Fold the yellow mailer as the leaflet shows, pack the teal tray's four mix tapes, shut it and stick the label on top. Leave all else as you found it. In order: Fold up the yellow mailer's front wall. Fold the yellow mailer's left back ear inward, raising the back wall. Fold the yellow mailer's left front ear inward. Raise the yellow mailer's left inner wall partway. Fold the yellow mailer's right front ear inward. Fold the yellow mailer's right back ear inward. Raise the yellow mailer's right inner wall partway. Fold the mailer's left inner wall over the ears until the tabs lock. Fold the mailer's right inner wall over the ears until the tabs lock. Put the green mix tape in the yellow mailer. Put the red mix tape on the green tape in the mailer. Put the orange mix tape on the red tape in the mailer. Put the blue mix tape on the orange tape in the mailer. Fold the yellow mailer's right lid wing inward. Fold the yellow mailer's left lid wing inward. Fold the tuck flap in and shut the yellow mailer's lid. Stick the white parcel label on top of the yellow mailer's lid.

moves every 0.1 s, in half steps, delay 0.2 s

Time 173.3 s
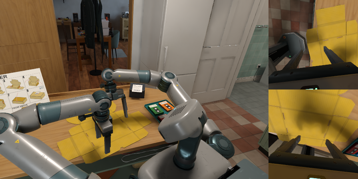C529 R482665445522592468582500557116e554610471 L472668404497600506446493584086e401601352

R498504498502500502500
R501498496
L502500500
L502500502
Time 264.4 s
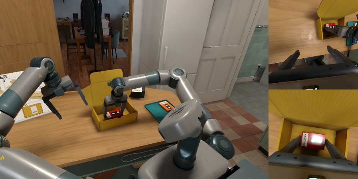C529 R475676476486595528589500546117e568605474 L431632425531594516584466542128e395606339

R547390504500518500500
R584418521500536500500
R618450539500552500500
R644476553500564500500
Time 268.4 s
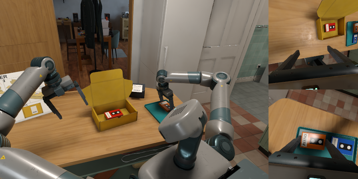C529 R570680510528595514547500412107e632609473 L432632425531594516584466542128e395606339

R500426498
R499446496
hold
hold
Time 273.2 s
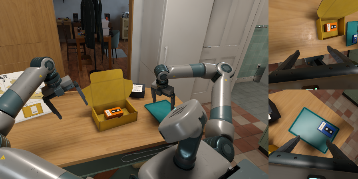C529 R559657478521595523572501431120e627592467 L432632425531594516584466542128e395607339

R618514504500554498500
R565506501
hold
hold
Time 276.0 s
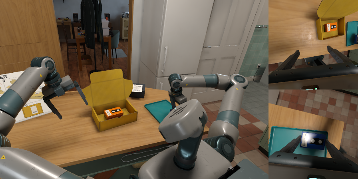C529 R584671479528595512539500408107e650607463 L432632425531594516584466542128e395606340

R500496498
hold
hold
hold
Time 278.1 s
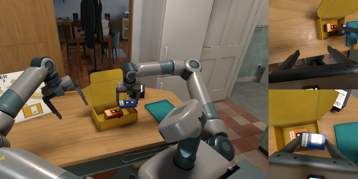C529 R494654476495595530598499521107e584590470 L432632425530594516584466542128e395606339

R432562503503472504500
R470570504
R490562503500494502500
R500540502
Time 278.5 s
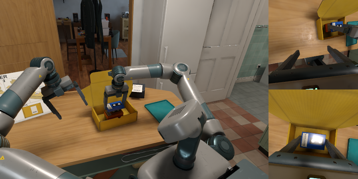C529 R476661476487595528590499545107e570596470 L431632425531594516584466542128e395606339

hold
hold
R504496499500500500510 L503498504498494498500
R504478497500502500503 L500502530491472493500
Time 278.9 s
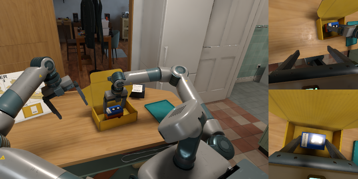C529 R475668476486595527589500546107e569601472 L432632425531594516584466542128e395606339

R505458495500502500505 L498506561482446484500
R507438491 L495508585473426477500
R515430494498504500500 L495510596471418476480
R541420519490528503500 L495510598471414476500e530488577
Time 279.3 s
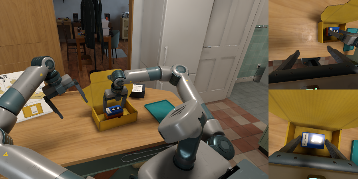C529 R475664476486595528589500546121e569600472 L431633430533593516573465558128e396606342

R569412551481558507500 L495510598471414476469e534486574
R593408578473580510500 L495508600472414475500
R603406589471590510482 L493508600472414475479
R605408589471592510500e560476498 L489508596472414475500
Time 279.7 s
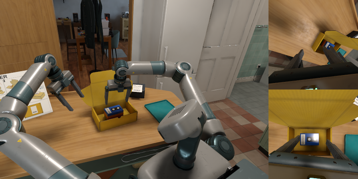C529 R482651480489596524596504528120e573594470 L430635446539591516532471590088e401604355

R601408587471592510475e552476495 L486508591471414476480
R594410586471592510500e539478493 L481506587472414475500
R584416586471592510482 L483504581473418477496
R557436579471592510500 L486502558482440484500
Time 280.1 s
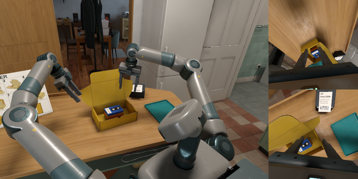C529 R499636494492599512596511475084e584590470 L428637462543588520481487597047e407603366

R524456573471592510482
R487478566471592508500
R463492557473588508496
R465498539481562507500
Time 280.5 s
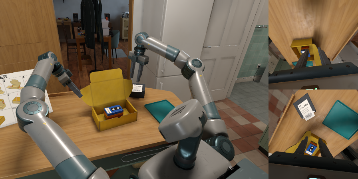C529 R508626508489599499569507428048e586588469 L426637472543587524451500587043e413603375

R478502519490534503500
L504496497500500500500
hold
hold
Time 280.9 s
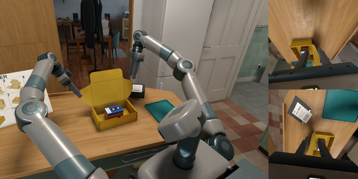C529 R503625515484598492541499409044e575590469 L425637472543587525451500587043e412603375

hold
L502500498
hold
hold
hold
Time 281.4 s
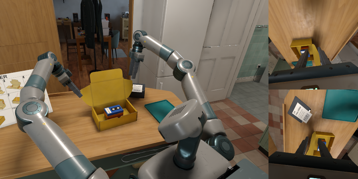C529 R503625515484598493541500409044e574590469 L426637472543587525451500587043e413603375

L501498496
hold
hold
R501498496
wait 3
R497528496505504489500 L515524510500502500500
R495554493509508481500 L527548521500506500500
R496570486509508481500 L535562522
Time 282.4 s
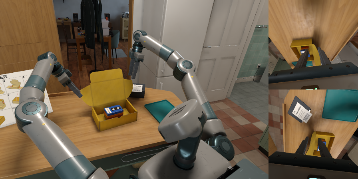C529 R502625514484598493541500409044e574590469 L426637472543587525451500587043e412603374

R502562482507504489494 L534554514500504500494
R513540474 L530534498
R518520467500500500490e535500507 L526518486502500500489
R518506467 L518506481
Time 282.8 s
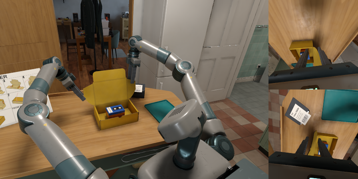C529 R501635513494600497537500407038e575592470 L430646475544587523453500588039e412607377

R513502474498500500488 L510502485500500500488
L503500492500500500500
R503500494500504500492 L503500496500496500492
R505498489500518500500 L507498491500482500500
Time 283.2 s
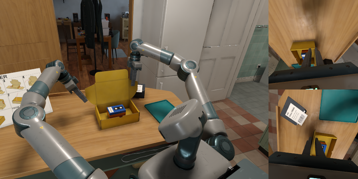C529 R504637508494600498537500407016e581591471 L433648473544587524453499588016e409608373

R508498481502536502494 L512498484502462500494e475484449
R508496469502562502500 L519496475502436502500e469464417
R509498462503580504500 L526498470504418501500e473446403
R505498459503590504500 L532496469506408499500e492424408
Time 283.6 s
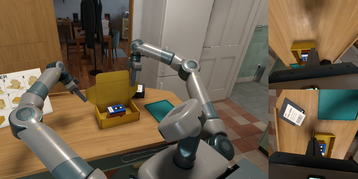C529 R504638507494600498530500405002e583591471 L434648472542587527446499584000e407607369

R501498460503590506500 L535498473508408499500
R495500462503588506500 L538500479508410497500
R491500465503586508500 L538502485506412497500
R487500463503584510500 L539502489506412497500
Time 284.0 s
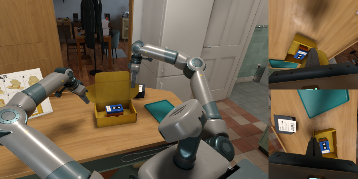C529 R505638502493600502490502401002e588586468 L437648468525586544416497555000e404595354

R483502466504584512500e501468478 L537500493508414497500e588396521
R481502466504582514500 L538500497510414499500
R482504468506582515500 L538502499512416498500
R479508466509580519500 L536504501516416500500e601436561
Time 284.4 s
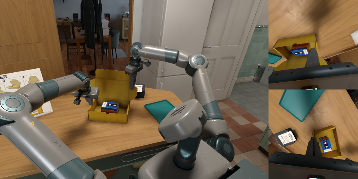C529 R503638495494599509439504421002e589581465 L444649466498584554400497501000e414579351

R488514467517566524500 L530512498527430502500e566472558
R495524462528544529500 L523518491538452511500e530500544
R507534459540520531500 L514528484547476518500e490528534
R514544458547504532500 L511530480552494525500e477542535
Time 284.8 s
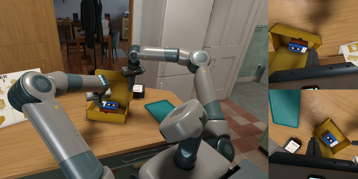C529 R501639491493598519410502456002e588574460 L450650466473579555410499456000e430567359

R519552461548494530500 L508532483552504527500e471554540
R520554465544486524500 L508530487548512530500e460574548
R517550474533484518500e533508506 L504536487535512523500e456580544
R513550476 Le462566531
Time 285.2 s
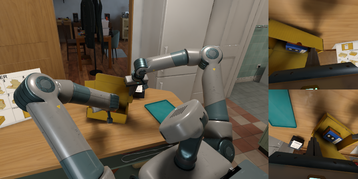C529 R502643484481586547407500464002e597566452 L452653463458557571415503448000e429571364

hold
R510544487492492501500 L498526498494500499500
hold
R507540489
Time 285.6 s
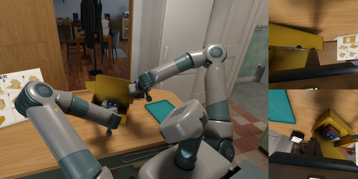C529 R503644483473574562408500461005e600564451 L453655462457537583412503453000e423581370

hold
hold
R499530490490492499500
R499520492494494499500 L496508503
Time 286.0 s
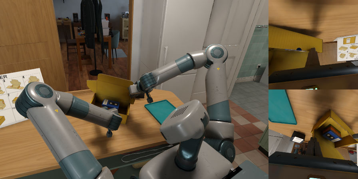C529 R505644482474573563407499462003e600564450 L454657461458538582412502453000e423582370

R497510494494498499500 L500506498498500500500
R494500499494498499500 L503502494500504502500
R488496502490496497500 L502498484485520508500e464506456
R485492506483494496500 L503490475466542517500e439500405
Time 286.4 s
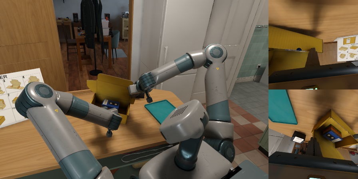C529 R505644483476574563407501463002e599563450 L453657461458538582412502453000e423582370

R481488511479494493500 L499484474451558523500e432492372
R482488513475496491500 L495484476447564523500e457472373
R482490515477496493500 L494488487448562521500e493454400
R486492516479496495500 L494490499452556519500e521440433
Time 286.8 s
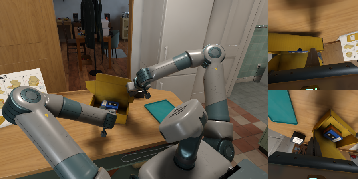C529 R503643484479579558407503463002e598564450 L453657458469547582405490470000e416582359

R488494516481496496500 L495492505456552516500e541436462
R490494515484498498500 L493492509462546515500e543448486
R492496513486500498500 L491492509466542515500e522476501
R492498513488500500500 L491494507466540515510e492516515
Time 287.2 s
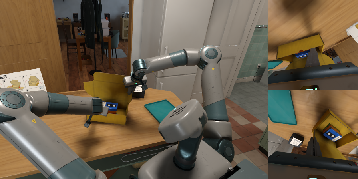C529 R500641486483587547408503461002e595566453 L452656457488567573404474507000e416573345

R493498511490498501500 L489496508462544515508e464552531
R495498511490498503500 L489496506458548518500e452576549
R499498510490498503500 L489496506454556518506e458582566
L488496504450562521500e483566581
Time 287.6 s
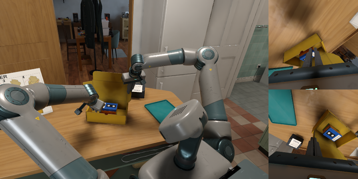C529 R499640488486591540408503461002e593569455 L450654459497580560411470535006e418573346

L490498503450570521505e506550590
R500502502 L495502505457576522500e522536592
R500502502501500506500 L501508506462582519504
L501512508466584519500
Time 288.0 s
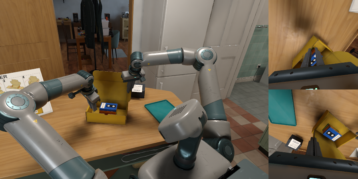C529 R499640489486592535408501460002e593570456 L447654460503593536432475569017e413583357

L501514510468584516505
L501516510468584516500
L501514510472576516505
L501508506481554511500e536514556
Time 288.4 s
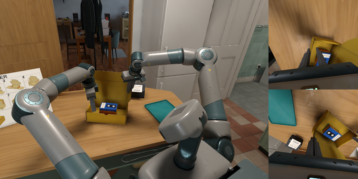C529 R499640489486592536408501461002e593570456 L447655461504599514473488596026e418589371

L500502502491528505505
hold
hold
hold
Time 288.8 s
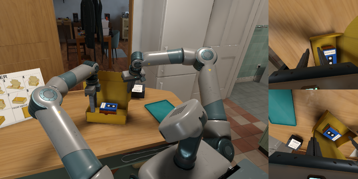C529 R499640489485592535408501461002e593570456 L448657463500600500508500600036e424592380

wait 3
L500500500
hold
hold
L500500500
hold
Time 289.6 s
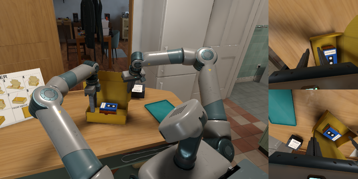C529 R499640489486592536408501461002e593570456 L447657463500600500509500600036e424592380

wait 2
R498500498500500500500 L503514494500496502500
R496500499497500496500 L505530489
R492500499495500495500 L503550490500494500500
R494498501 L501558494500498500496
R496500501496500499500 L501554496
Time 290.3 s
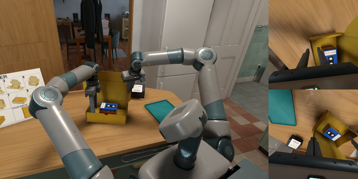C529 R499640489486592536408502461002e592570456 L448659463499600500508500600036e424592380

L502542498
L502524498
R502500498
hold
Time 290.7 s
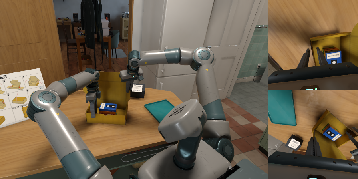C529 R498640490489593534408503461002e590570456 L448668462500600500507500600032e421596381

L502500498500500500494
hold
L502500498
hold
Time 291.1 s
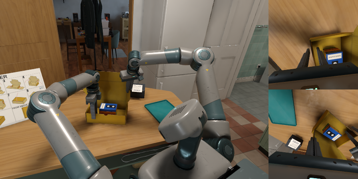C529 R498640490489593534408503461002e590570456 L448670462499600500507500600025e421597381

L500500498500500500488
hold
L500498498500500500486
hold
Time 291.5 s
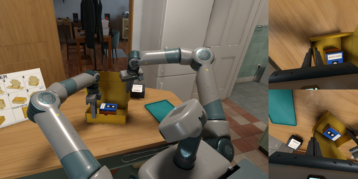C529 R498640490489593534408503461002e590570456 L448670462499600500507500600014e421597381

R500500498
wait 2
R500500500496496503500 L507498495502498500500
R502500502496494503500 L511498492502494500500
R503500508496488503500 L518498487502488500500
R506500511496484503500 L526498482500484500500
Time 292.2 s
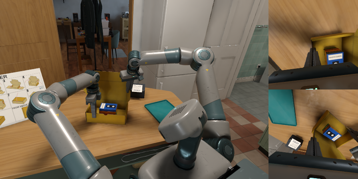C529 R498640490489593534408503461002e590570456 L448670462499600500506500600002e421597381

R506498515494478501500 L535496477500478500500
R506498517494472501500 L541496472500474500500e507478491
R505498520492468501500 L546496468502472500500
R504498518492466501500 L550496465502470500500
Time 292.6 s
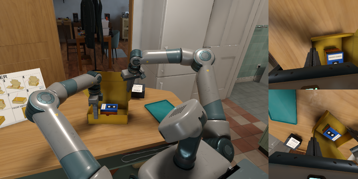C529 R499639492486594531412503453002e592572458 L451670459500600500496500600002e421596380

R503498520492466501500 L552496467502468500500
R500498518494466501500 L554498468500468500500
R498498516494468501500 L553498471500468500500
R496498515494468501500e496526519 L551498473500470500500
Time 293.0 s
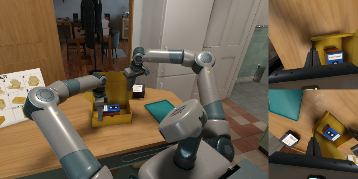C529 R499639495482595524422501437002e595577462 L459670453499600500478500598002e422591377

R495498511494472499500 L545498476500474500500
R495498509494476501500 L538498479500478500500
R495500505496482501500 L528498484500484500500
R496500503496486501500 L521496489500488500500
